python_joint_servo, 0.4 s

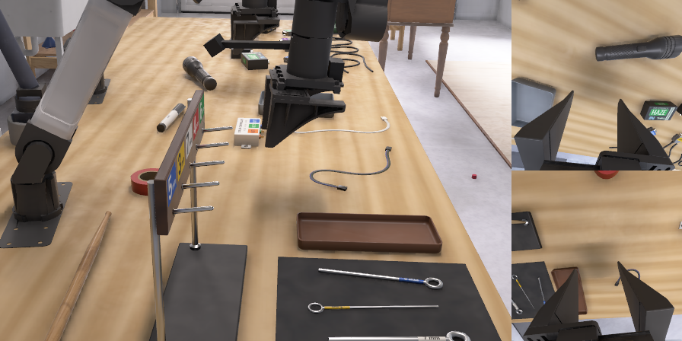R joints 0 30 69 86 89 3, 397 -294 115, -9 1 -100, 5 100 0, 68. L joints 2 24 79 77 92 1, 396 295 105, 0 3 -100, 1 100 3, 75. Camera 282 -1136 435, 11 91 -41, 99 -11 1
right.servo_j([0.005, 0.521, 1.206, 1.502, 1.562, 0.055])
right.gripper.move(0.068)
left.servo_j([0.029, 0.422, 1.374, 1.348, 1.604, 0.020])
left.gripper.move(0.075)

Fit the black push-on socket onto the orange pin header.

right.servo_j([0.048, 0.647, 1.018, 1.533, 1.562, -0.189])
right.gripper.move(0.053)
